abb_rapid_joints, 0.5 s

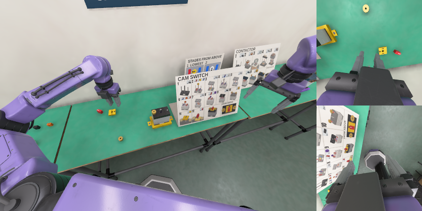R joints 148 60 45 97 77 118 -152, 486 -359 256, 0 0 -100, -64 -76 0, 94. L joints 89 70 104 114 -39 -128 -89, 454 300 159, -1 0 -100, -2 100 0, 33. Torso joints 727. Base. Camera 132 13 587, 62 10 -78, 16 -99 0
T_ROB_R: MoveAbsJ [148.4,60.0,45.0,96.7,76.5,117.9,-152.5], vmax, fine, tool0;
T_ROB_R: g_MoveTo 94.0;
T_ROB_L: MoveAbsJ [89.4,69.9,103.6,113.9,-39.0,-127.7,-88.6], vmax, fine, tool0;
T_ROB_L: g_MoveTo 32.6;
Set_torso [726.8];
Set_base [0.0,0.0,0.0];

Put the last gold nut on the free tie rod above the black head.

T_ROB_R: MoveAbsJ [147.3,59.3,45.1,95.6,77.0,117.3,-152.8], vmax, fine, tool0;
T_ROB_L: MoveAbsJ [89.3,68.8,103.3,112.4,-39.3,-127.8,-88.8], vmax, fine, tool0;
Set_base [-93.9,0.2,-0.2];
